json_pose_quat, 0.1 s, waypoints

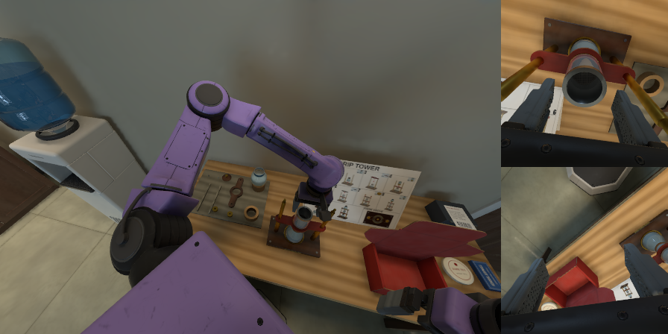R 281 -159 414, 0 0 -100, 0 100 0, 94. L 451 103 254, 0 0 -100, -50 87 0, 72. Base. Head 43 48. Camera 109 54 793, 49 46 -74, 68 -73 0
{"right": {"position": [0.281, -0.159, 0.414], "rotation": [0.000, 0.000, -1.000, 0.000], "gripper": 0.094}, "left": {"position": [0.451, 0.103, 0.254], "rotation": [0.001, 0.259, -0.966, 0.001], "gripper": 0.072}, "base": [0.000, 0.000, 0.000], "head": [0.751, 0.836]}

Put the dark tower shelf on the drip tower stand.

{"right": {"position": [0.280, -0.159, 0.415]}, "left": {"position": [0.451, 0.103, 0.312], "rotation": [-0.001, 0.255, -0.967, 0.000]}, "head": [0.743, 0.838]}
